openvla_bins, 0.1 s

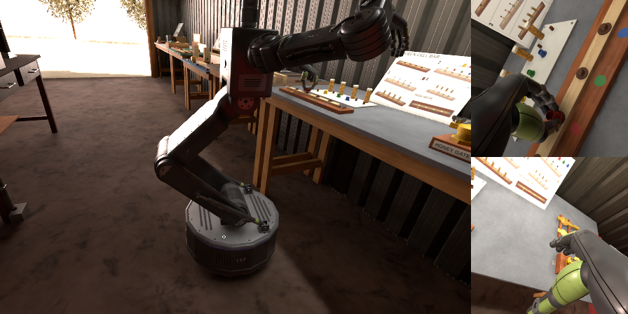R 480 -349 822, -5 89 46, 98 -4 20, 96, tips 15 -12 123, 21 106 124, 4 106 125, -13 107 122, -28 104 102. L 392 -374 1341, 1 80 60, -100 -5 8, 10, tips 15 -34 124, 23 -58 124, 6 -60 125, -10 -43 57, -22 -42 51. Base. Camera 1132, 5 -89 -45

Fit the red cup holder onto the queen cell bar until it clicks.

128 128 128 128 128 128 255 128 128 128 128 128 128 128 128 128 128 128 128 128 128 128 128 131 129 128 128 128 0 129 126 128 128 128 128 128 128 128 128 128 128 128 128 128 128 128 128
